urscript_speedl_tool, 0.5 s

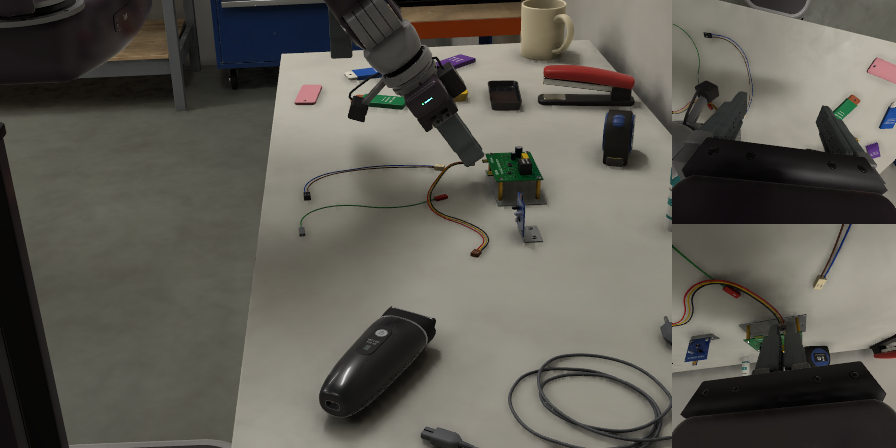R 154 500 1176, 56 83 0, -2 1 100, 9. L -10 380 1314, 0 100 0, -1 0 100, 94. Camera 1395, -2 45 89, 100 4 0

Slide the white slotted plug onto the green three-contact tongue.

speedl(in_tool([-0.005, 0.000, 0.003, 0.00, -0.01, 0.01]), a=5) # right
rq_move(254) # right
speedl(in_tool([0.000, 0.000, 0.000, 0.00, 0.00, 0.00]), a=5) # left
rq_move(0) # left
